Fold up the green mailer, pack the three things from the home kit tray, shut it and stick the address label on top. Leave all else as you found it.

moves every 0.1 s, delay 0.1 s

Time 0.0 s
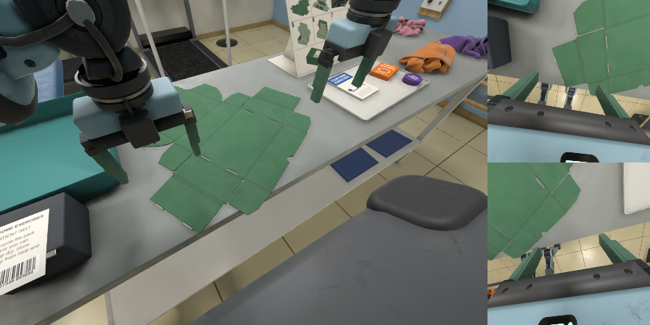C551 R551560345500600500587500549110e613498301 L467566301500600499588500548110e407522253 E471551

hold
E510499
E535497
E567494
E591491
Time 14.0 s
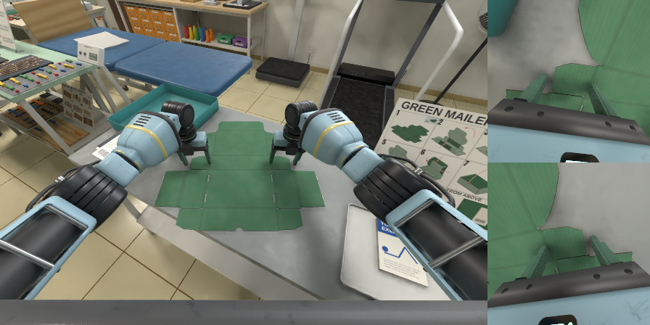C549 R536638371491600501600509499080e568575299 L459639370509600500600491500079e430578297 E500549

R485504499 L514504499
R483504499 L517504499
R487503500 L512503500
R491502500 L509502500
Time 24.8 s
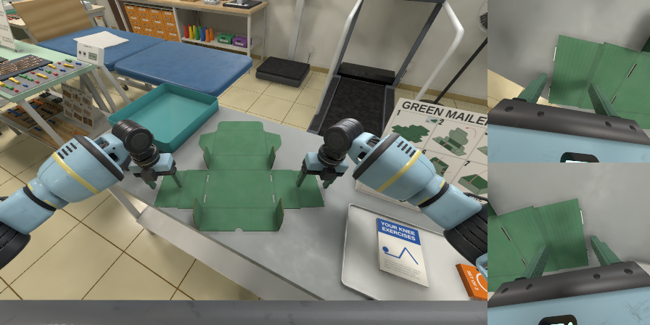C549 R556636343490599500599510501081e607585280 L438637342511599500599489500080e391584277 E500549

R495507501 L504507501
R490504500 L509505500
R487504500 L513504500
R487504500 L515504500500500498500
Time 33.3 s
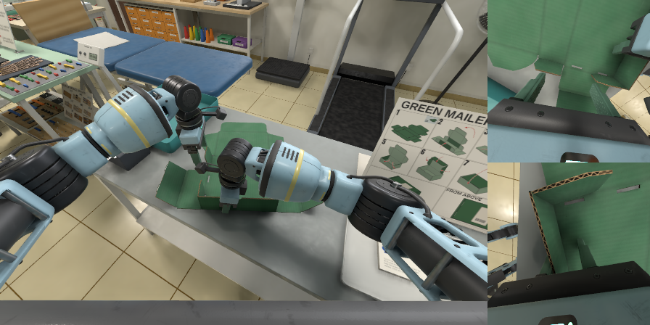C549 R486638326482598497500503600033e566583296 L467616361506600499500499400086e416567299 E500549

L498508535501500502500
L498506522
L500503509500500501500
L499503503
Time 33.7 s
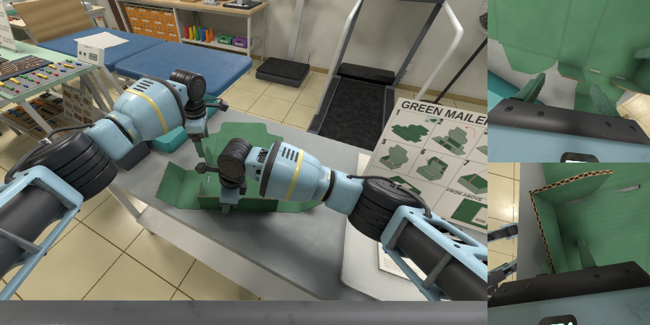C549 R486638326482598497500503600033e565583296 L467617372504600500500500400086e431562303 E500549

hold
hold
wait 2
L500504502
hold
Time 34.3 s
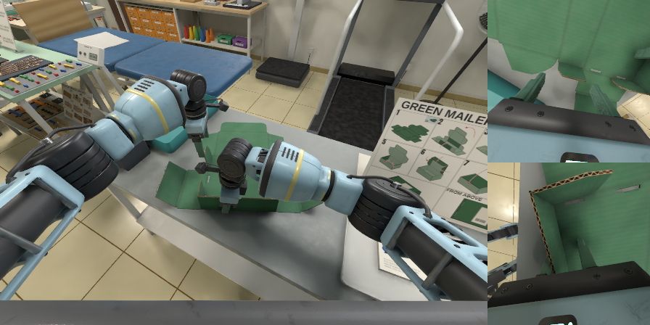C549 R486638326482598497500503600033e566583296 L467618372504600500500500400086e431562303 E500549

hold
hold
L503519500500502500500
L506534498500504500500
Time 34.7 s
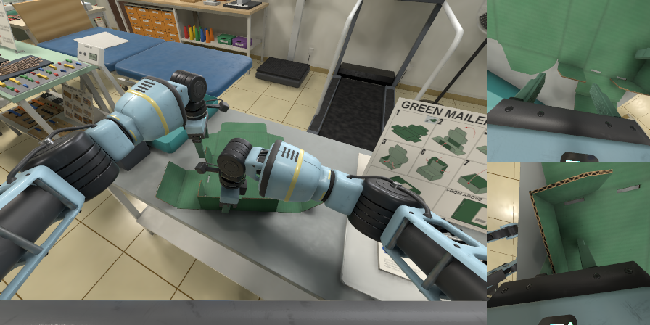C549 R486638326482598497500503600033e566583296 L467618371504600500500500400086e431562303 E500549

L504534493500503501500
L501522491500501502500e492510496
L499509490
L499496490
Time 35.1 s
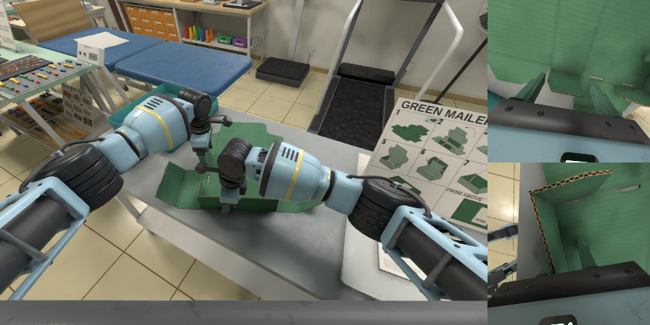C549 R486638326482598497500503600033e566583296 L469630368502600501496501400087e429569301 E500549

L499490487499500500497
L500488485
L500489481
L500492478
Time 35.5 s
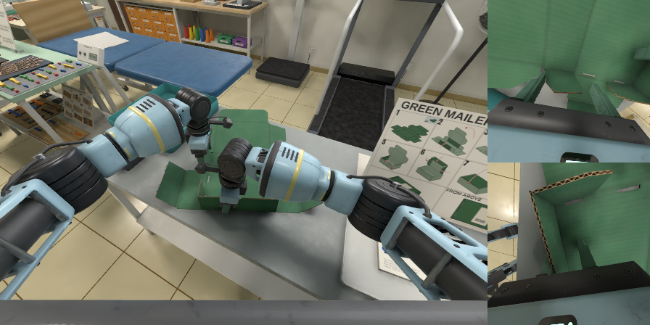C549 R486638326482598497500503600033e566584295 L469625363502600503496503400086e421569299 E500549

L500495476
L500498476
L499502477
L499505478
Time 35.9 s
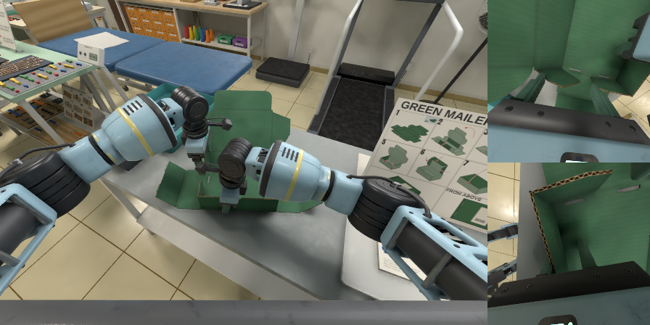C549 R486638326482598497500503600033e566584296 L469621355502600503496503400085e415570298 E500549

L499508480
L499510481497500500491e490505495
L500511483497500499500e490505495
L501511486497500498500
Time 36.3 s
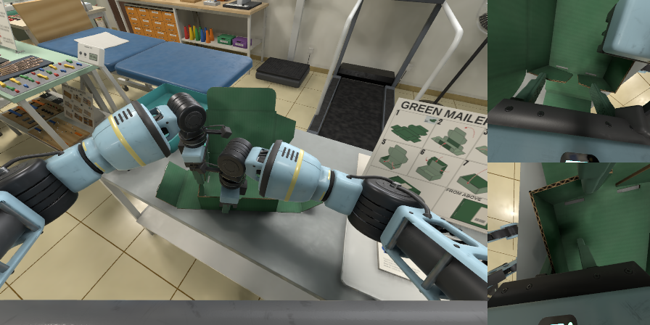C549 R486638326482598497500503600033e566584296 L469621345502600503496503400076e408572295 E500549

L502511492
R502512502498501500509 L503514495
R504490502498502500500 L503514496
R506463504500503500513
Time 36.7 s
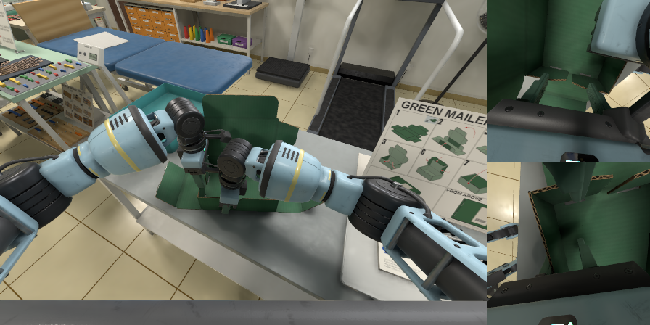C549 R486638325482598497500503600038e566584296 L470621343504600502496502400074e408572294 E500549

R509444504501505500500e512475511
R517446503501509499506
R535464508500519499500
R551481512500528499500 L500514497
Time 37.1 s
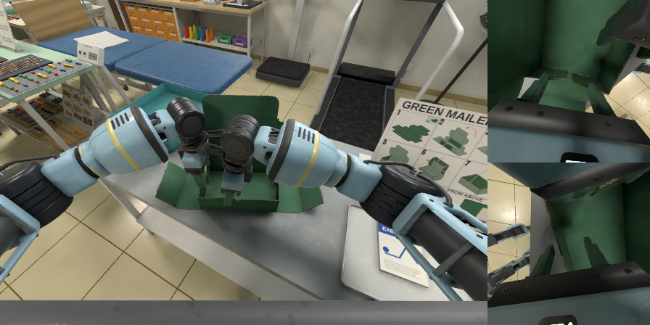C549 R491619326483599500508501600057e571576298 L471621342504600501496501400075e408572294 E500549

R557492513500532499500
R555496511500533499490
R551500509501533499500
R548503508502533500487
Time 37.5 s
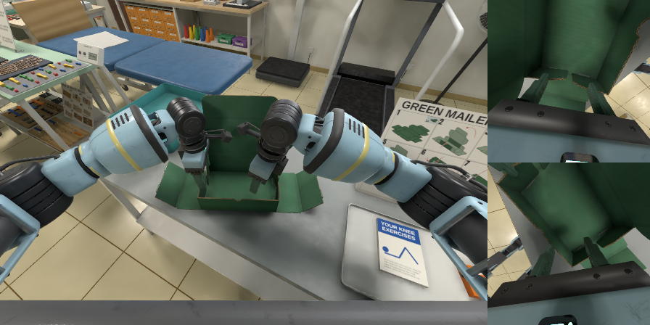C549 R513613331486599508551501586052e589575295 L471621342504600501496501400075e408572294 E500549

R547504507502533501500e536502482
R548504506502533501491e534500481
R548504506503532501500
R547504506503532501492
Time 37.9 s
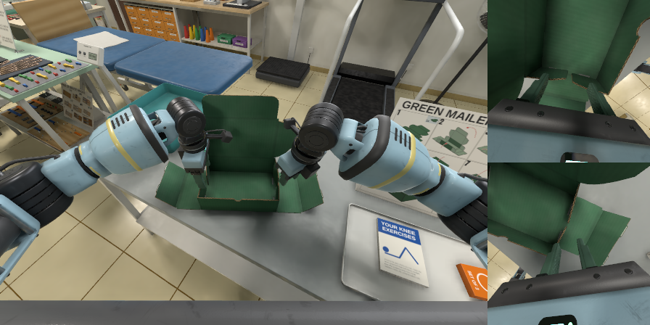C549 R537614334492598518589499546030e608577284 L471621342504600501496501400075e408572294 E500549

R547505506502533501500
R548506508502531501488
R548512517504521501500
R544518524504510500500
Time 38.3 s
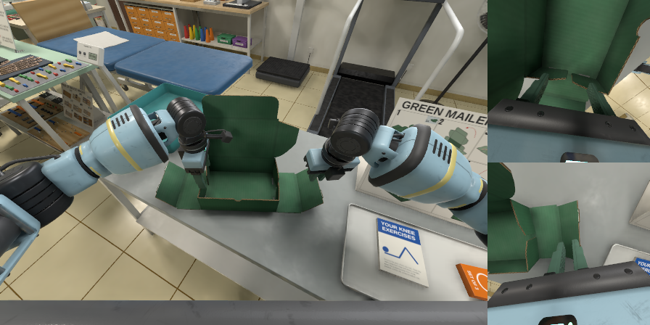C549 R557616337500597524600500501009e618577276 L471621342504600501496501400075e408572294 E500549

R528514518503503499500
hold
hold
hold
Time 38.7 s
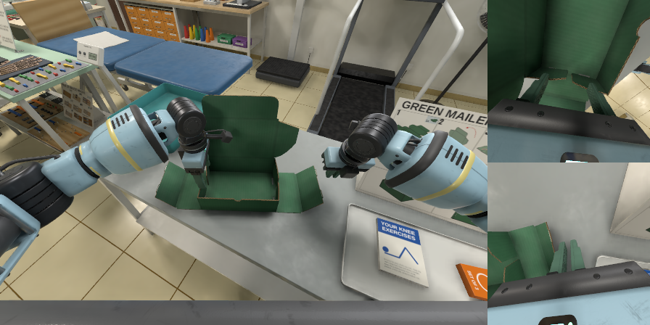C549 R567620343501596528600500496009e620577273 L471621342504600501496501400075e408572294 E500549

hold
R500501501
R500502502
hold
hold
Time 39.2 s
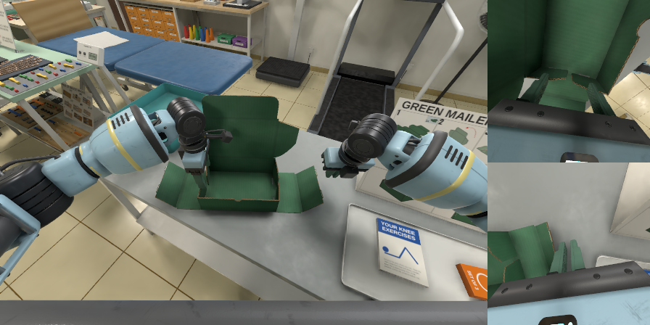C549 R567621343501596528600500496009e620577274 L471621342504600501496501400075e408572294 E500549

R499501501
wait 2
R496523504500500500503
R490543507500500500503e489515501
R478542506499500500495e482516507
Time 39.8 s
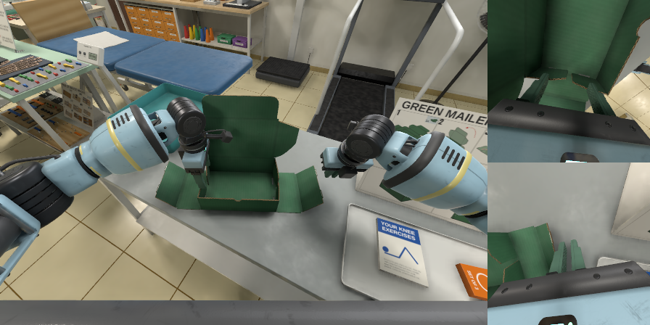C549 R566627344501596528600500496012e617581274 L471622342504600501496501400074e408572294 E500549

R468526504 L499514497
R464514502
R469506502
R479496502
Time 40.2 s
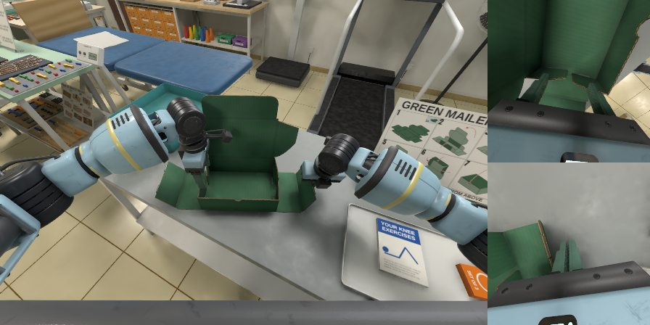C549 R555637345501596527600500496004e610585278 L471621342504600501496501400075e408572294 E500549

R489488501
R491482501
R490480501
R486478501
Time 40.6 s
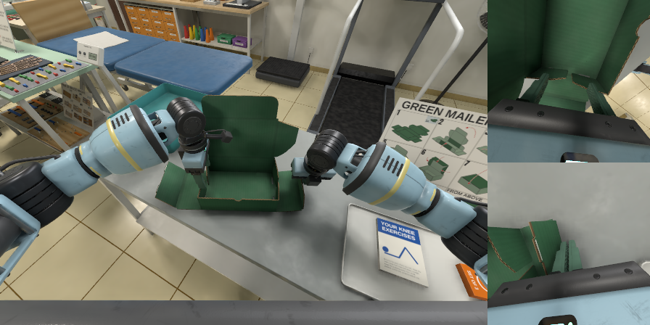C549 R548631346502596527600499496003e605584282 L471621342504600501496501400075e408572294 E500549

R482477501500500501518
R480479501
R479483501500500501531
R478490501
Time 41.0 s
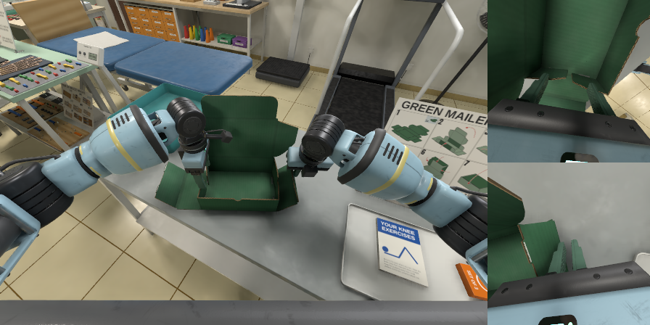C549 R542621346502596528600499496026e601582286 L471622342504600501496501400075e408572294 E500549

R479494501500499500519
R486491501e492494507
R491487501502500500511
R486491502504500500500
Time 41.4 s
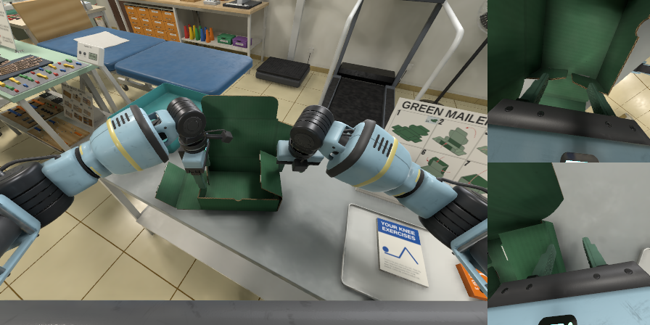C549 R536617346501596528600500496052e598581289 L471622342504600501496501400074e408572294 E500549

R478504502504500500496
R476517502505500500500
R479526502506500500478
R485531502506500499500
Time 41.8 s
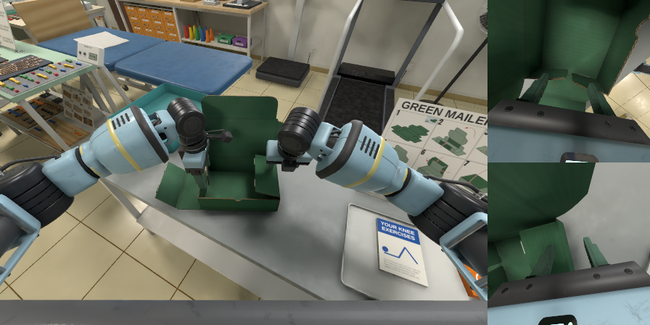C549 R528617347501594534600500496056e593582290 L471622342504600501496501400075e408572294 E500549

R493531502507500499476
R499528502507500500500
R504524501506500500484e507509492
R504524501
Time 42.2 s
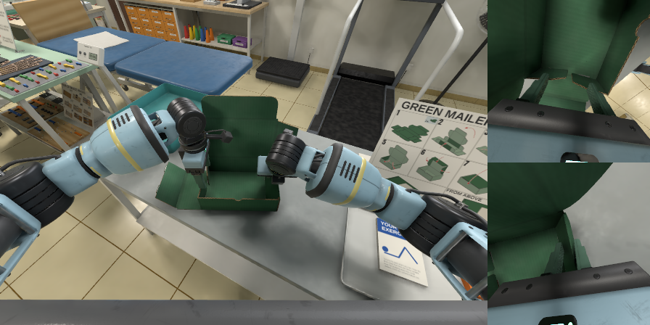C549 R524628348501589546600501496018e592588287 L471622343504600501496501400075e408573294 E500549

R503524501
R501524501499500499500
R501526501
R501525500
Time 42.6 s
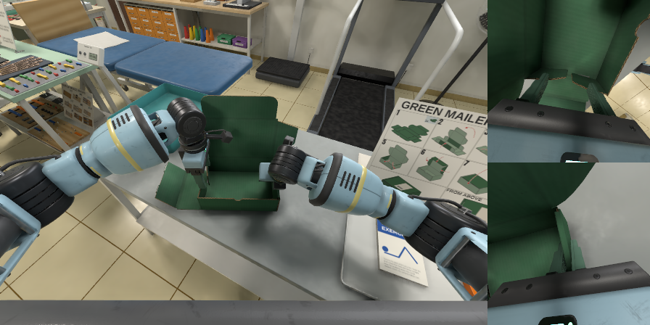C549 R525632348501588548600500497011e593589286 L471622342504600501496501400075e408572294 E500549

R501524500
R501522500498501499497
R501523500498501499505
hold
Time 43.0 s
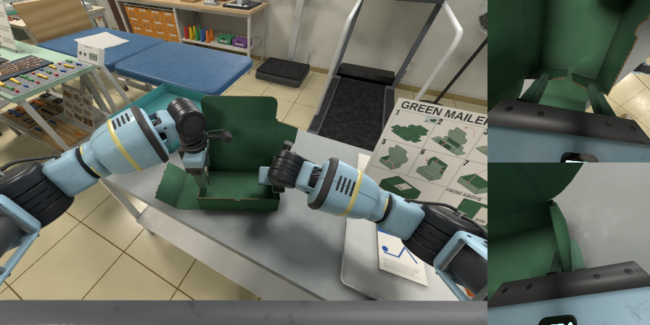C549 R525636348501588547600500497010e592591286 L471622343504600501496501400075e408573295 E500549

hold
hold
hold
hold
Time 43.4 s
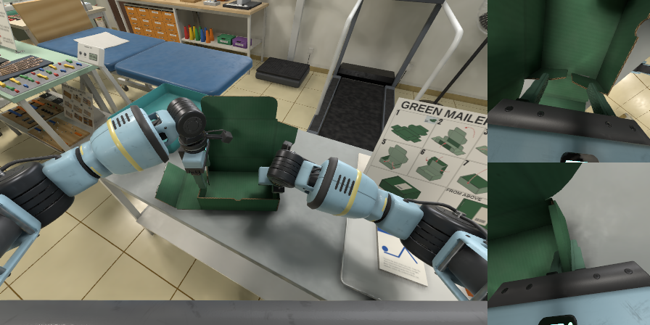C549 R525637348501589546600500497010e592591286 L471622343504600501496501400074e408573295 E500549

R500513503501499499504 L490500496500491500496
R498508504501498499500 L480488494501481499484
R499506504 L468486495504472499500
L462493495505465499489
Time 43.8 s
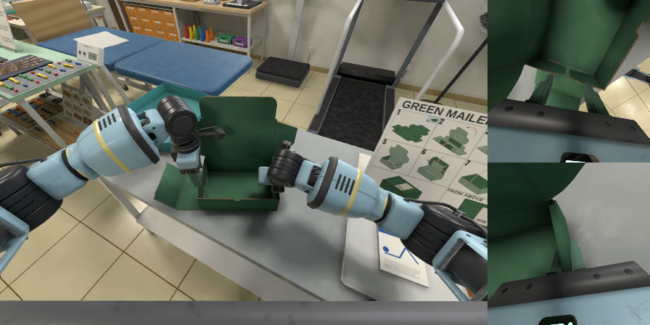C549 R524636347501589546600500499010e592590285 L463617339504600504521503402058e401572290 E500549

L459500494505462498500
L459501496505462498488
L460503500505462497500
L463505504505462496488e476500479
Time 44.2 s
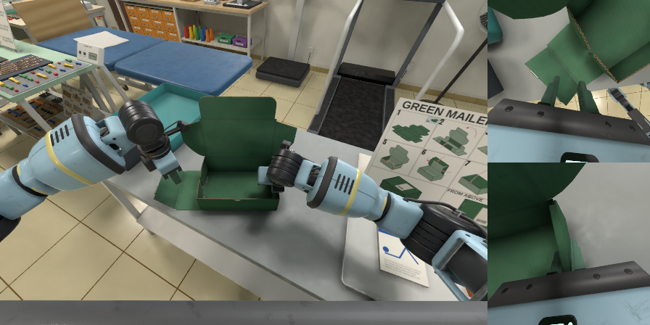C549 R524636348501589546600500499010e592590285 L448617338502599512565508425035e390574282 E500549

L466507510506462494500
L469508516507463492487
L470509519507463491500
L473512518506465492500
